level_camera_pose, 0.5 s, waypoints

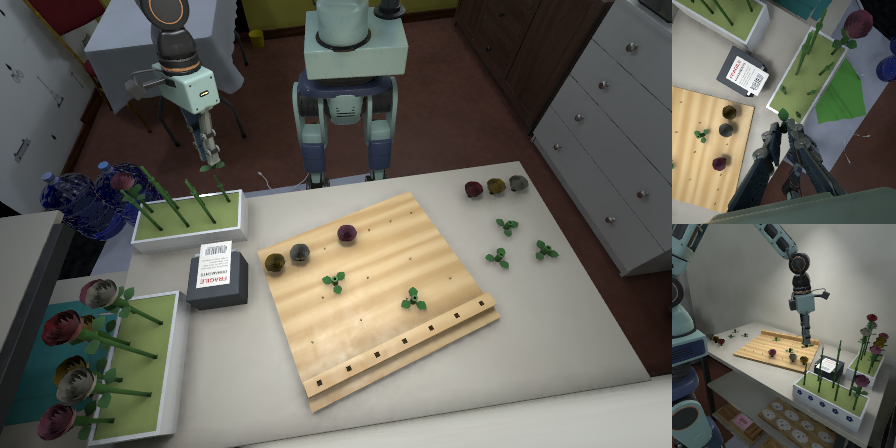R -300 481 490, -10 98 -14, -80 0 60, 13. Base. Camera 1524, -4 85 53, 100 5 0
R425620372490598486420500560013 B500500500

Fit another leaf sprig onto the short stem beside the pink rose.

R389621374488598487423500564012
